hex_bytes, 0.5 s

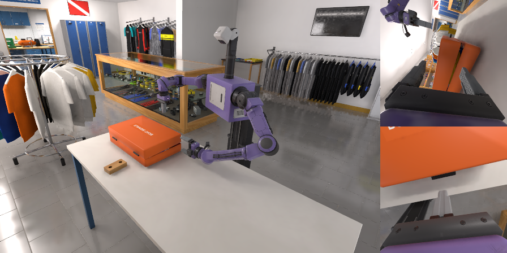R -181 548 1480, 0 100 0, -68 0 73, 0. L -29 661 1190, -70 0 71, 4 100 5, 84. Base. Camera 776, 1 41 91, 100 -2 0

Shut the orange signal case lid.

9D9809A2981C7FE7BFFFF8008008008008008001C6800800800
